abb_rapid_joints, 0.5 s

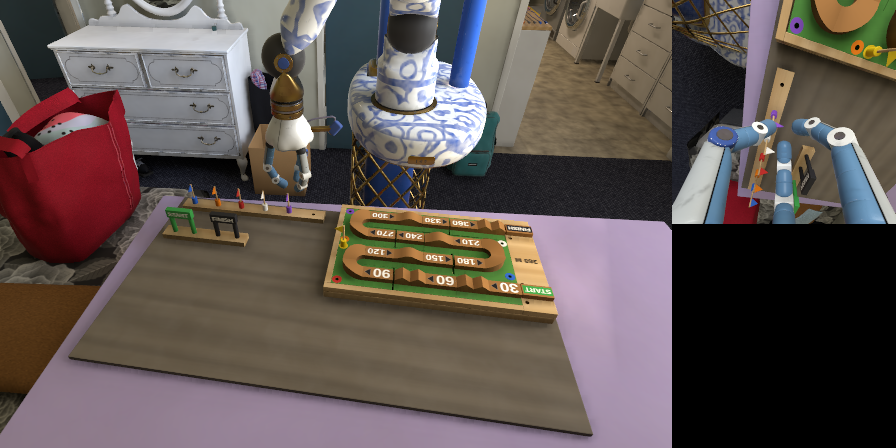R joints 7 32 -41 129 42 32 -62, 323 -236 116, 1 0 -100, 95 -31 1, 21, tips 0 -19 146, 16 10 147, -16 9 146. Torso joints 576. Base. Camera 1018 -97 594, -76 -5 -65, -7 100 0
MoveAbsJ [6.9,32.3,-40.8,128.7,42.1,32.4,-61.9], vmax, fine, tool0;
g_MoveTo 21.5;
Set_thumb [0.0,-18.8,146.2];
Set_index [16.2,9.6,146.8];
Set_middle [-16.0,9.5,146.3];
Set_torso [575.9];
Set_base [0.0,0.0,0.0];

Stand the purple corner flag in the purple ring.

MoveAbsJ [15.9,34.9,-34.1,128.2,42.5,28.3,-77.2], vmax, fine, tool0;
g_MoveTo 21.3;
Set_thumb [0.0,-18.2,146.5];
Set_index [16.1,9.6,146.9];
Set_middle [-16.1,9.6,146.2];
Set_base [-0.1,0.2,0.0];
